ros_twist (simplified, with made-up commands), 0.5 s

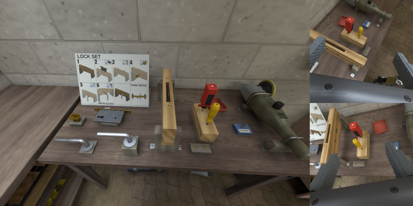R 257 -393 1334, 74 25 -62, 19 -97 -17, 74. L 360 87 1382, 28 -76 -59, -95 -32 -4, 110. Base. Head 2 44. Camera 122 3 1342, 72 2 -69, 3 -100 0

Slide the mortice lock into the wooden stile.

right_twist: {linear: {x: 0.136, y: 0.005, z: -0.084}, angular: {x: -0.06, y: 0.13, z: -0.06}}
right_gripper: {position: 0.053}
left_twist: {linear: {x: 0.081, y: 0.019, z: -0.100}, angular: {x: -0.05, y: 0.22, z: 0.66}}
left_gripper: {position: 0.110}
cmd_vel: {linear: {x: 0.000, y: 0.000}, angular: {z: 0.000}}
head: {pan: 0.00, tilt: 0.00}
